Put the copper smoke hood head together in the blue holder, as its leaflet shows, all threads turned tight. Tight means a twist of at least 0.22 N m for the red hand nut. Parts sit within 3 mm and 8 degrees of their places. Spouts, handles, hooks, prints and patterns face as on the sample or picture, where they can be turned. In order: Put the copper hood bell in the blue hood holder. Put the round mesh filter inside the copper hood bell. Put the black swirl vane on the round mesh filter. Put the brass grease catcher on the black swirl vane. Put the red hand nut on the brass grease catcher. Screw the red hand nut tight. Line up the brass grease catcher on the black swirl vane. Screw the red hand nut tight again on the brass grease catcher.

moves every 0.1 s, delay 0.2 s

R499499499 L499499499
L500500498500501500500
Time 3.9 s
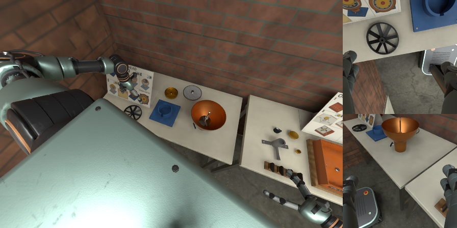C561 R618661250455547576585497553126t500425646i512574647m488574647e597596154 L437660367500600500582500442126t500575645i512426647m488426647e389565314

L505504494501503498500
L513510487501507496500
L520515480502512494500
L529518475504516490500
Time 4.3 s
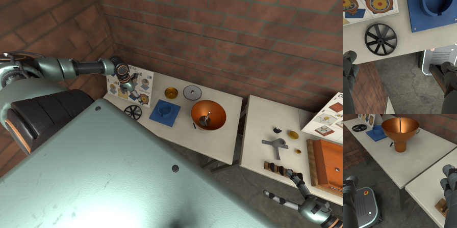C561 R618661250455547576585497553126t500425646i512574647m488574647e597596153 L439662365502600501580499439126t500575645i512426647m488426647e389566314

L536518469505518488500
L543515467507519487500
L547511467509520486500
L547505468510519485500
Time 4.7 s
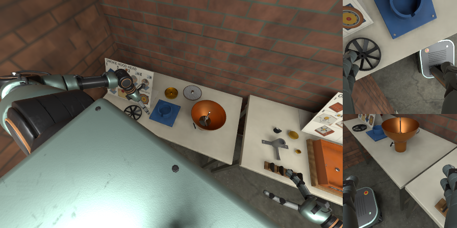C561 R618660250455547576585497553126t500425646i512574647m488574647e597596153 L453669355517599504562493422126t500575645i512426647m488426647e388576307

L543498472511516486500
L539494477511513488500
L530493483509510491500
L520493489507507493500
